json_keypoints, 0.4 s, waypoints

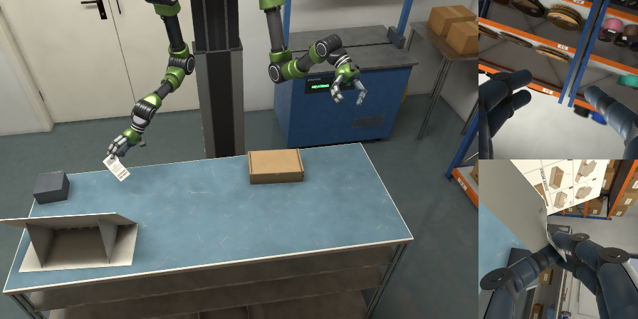R 444 -508 993, 67 -71 -22, 24 -7 97, 0, tips 0 -5 144, 12 3 146, -12 3 146. L 637 395 1290, 91 -22 -35, 14 96 -25, 53, tips 0 35 145, 12 -34 146, -12 -35 147. Base. Camera 1662 -117 2055, -72 8 -69, 14 99 -3
{"right": {"points": [363.6, -422.7, 1019.2, 441.2, -507.7, 983.5, 445.9, -509.1, 1002.9], "thumb": [0.0, -5.4, 144.2], "index": [11.5, 2.7, 146.1], "middle": [-11.5, 2.8, 146.1]}, "left": {"points": [528.4, 421.8, 1333.0, 642.4, 430.3, 1281.4, 632.5, 360.5, 1299.4], "thumb": [0.0, 35.5, 145.2], "index": [11.5, -33.8, 146.5], "middle": [-11.5, -34.9, 147.0]}, "base": [0.0, 0.0, 0.000]}

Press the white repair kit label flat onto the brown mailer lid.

{"right": {"points": [355.4, -276.3, 998.2, 456.1, -340.2, 981.8, 459.3, -337.1, 1001.3], "thumb": [0.0, 4.4, 139.3], "index": [11.5, -5.0, 142.3], "middle": [-11.5, -5.8, 142.1]}, "left": {"points": [511.7, 422.2, 1272.3, 615.7, 415.7, 1202.6, 595.2, 347.2, 1216.4], "index": [11.5, -34.1, 146.5], "middle": [-11.5, -34.6, 147.0]}}
